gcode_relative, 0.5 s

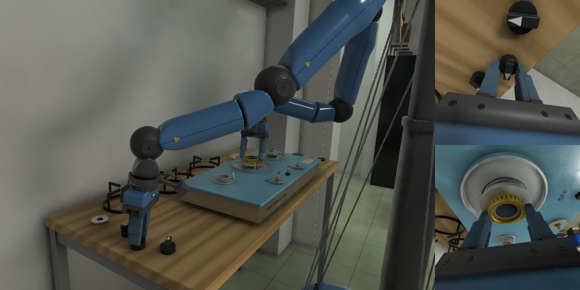R 417 35 116, 1 38 -93, -100 3 0, 59. L 547 551 30, 14 2 -99, -20 98 0, 29. Base. Camera 143 1095 394, 35 -91 -22, -93 -36 2

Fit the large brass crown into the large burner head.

T1 G91 G1 X0.3 Y0.4 Z-1.2 A0.0 B0.0 C0.0 S74.0
T2 G91 G1 X0.0 Y0.0 Z-0.4 A0.0 B0.0 C0.0 S0.9
